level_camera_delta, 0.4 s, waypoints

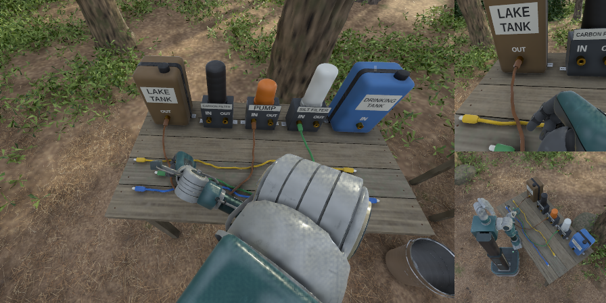R -209 587 324, -64 76 13, 19 0 98, 19, tips 15 23 125, 15 71 125, 7 43 74, -10 41 66, -21 39 59. Base. Head -53 56. Camera 1460, 0 83 56, 100 0 0

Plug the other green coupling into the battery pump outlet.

R487523500500500500499t500500500i500500500m500500500r500500500l500500500
